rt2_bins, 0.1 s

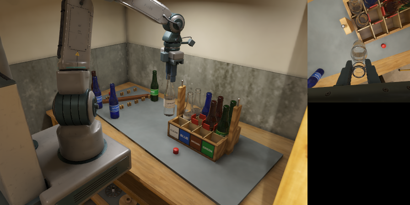R 481 -51 1151, 0 1 -100, -37 -93 0, 27. Base. Camera -243 -594 1477, 67 59 -44, 66 -75 0

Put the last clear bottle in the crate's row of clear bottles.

0 132 119 129 127 127 132 216 128 128 128
